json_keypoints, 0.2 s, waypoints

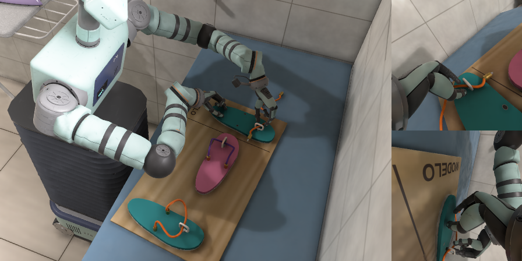R 477 142 831, 77 -1 -64, 1 100 0, 12, tips 12 21 104, 12 56 105, 6 36 61. L 619 129 852, -1 -33 -95, -94 32 -10, 9, tips 13 -24 104, 13 -55 105, 5 -36 62. Base. Camera 683 -774 1874, -20 60 -78, 94 35 3
{"right": {"points": [384.3, 143.3, 907.9, 476.5, 126.1, 831.4, 477.0, 158.2, 831.5], "thumb": [11.9, 21.4, 103.7], "index": [12.5, 55.9, 104.7], "middle": [5.7, 36.3, 61.0]}, "left": {"points": [619.8, 168.6, 965.4, 605.4, 134.0, 850.5, 632.4, 124.9, 853.4], "thumb": [12.6, -24.2, 104.5], "index": [12.9, -54.5, 104.9], "middle": [5.5, -36.3, 62.0]}, "base": [0.0, 0.0, 0.000]}

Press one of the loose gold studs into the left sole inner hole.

{"right": {"points": [385.3, 143.3, 905.9, 477.0, 124.6, 828.9, 477.6, 158.9, 828.9], "thumb": [13.0, 20.0, 104.0], "index": [12.3, 57.7, 105.1], "middle": [5.7, 36.5, 60.4]}, "left": {"points": [620.4, 171.0, 972.9, 605.8, 135.9, 858.1, 633.8, 126.7, 861.2], "thumb": [12.5, -23.4, 104.5], "index": [12.5, -54.7, 105.0], "middle": [5.4, -36.4, 61.7]}}
